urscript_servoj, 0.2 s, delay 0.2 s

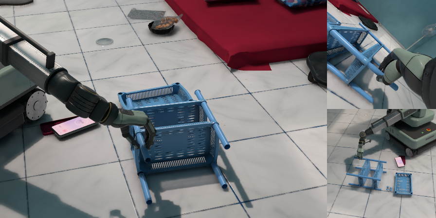R joints 98 73 159 144 54 -50 -87, 70 -774 163, 12 -24 -96, 74 -62 25, 13, tips 15 31 124, 21 60 125, 5 58 125, -13 55 122. Torso joints 23. Camera -938 -1420 989, 75 42 -51, 49 -87 -1
servoj([1.7140, 1.2818, 0.159, 0.144, 0.9390, -0.8736, -1.5217])
rq_move(221)
set_thumb([0.015, 0.031, 0.124])
set_index([0.021, 0.060, 0.125])
set_middle([0.005, 0.058, 0.125])
set_ring([-0.013, 0.055, 0.122])
set_torso([0.023])

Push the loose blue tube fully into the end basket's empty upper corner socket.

servoj([1.7205, 1.2781, 0.162, 0.148, 0.9535, -0.9153, -1.4862])
rq_move(255)
set_thumb([0.014, 0.053, 0.116])
set_index([0.020, 0.046, 0.120])
set_middle([0.004, 0.051, 0.122])
set_ring([-0.012, 0.052, 0.120])
